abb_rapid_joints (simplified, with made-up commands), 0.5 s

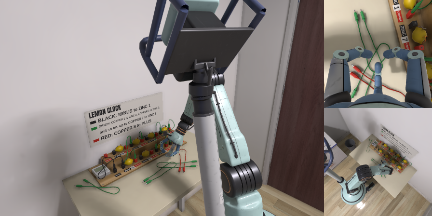R joints 26 18 116 52 56 -20, 409 -43 77, 18 56 -81, 76 -61 -25, 28, tips 0 -22 132, 19 11 132, -19 11 132. Torso joints 195. Base. Camera -300 563 697, 72 -60 -34, -65 -76 -4
MoveAbsJ [25.5,17.8,116.2,51.5,55.6,-19.7], v10, fine, tool0;
g_MoveTo 28.3;
Set_thumb [0.0,-22.3,132.5];
Set_index [19.2,10.9,132.3];
Set_middle [-18.9,11.4,132.3];
Set_torso [195.1];
Set_base [0.0,0.0,0.0];

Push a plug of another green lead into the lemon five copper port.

MoveAbsJ [8.0,23.2,109.7,35.9,58.6,29.6], v300, fine, tool0;
g_MoveTo 28.2;
Set_index [19.5,10.8,132.0];
Set_middle [-18.8,11.4,132.4];
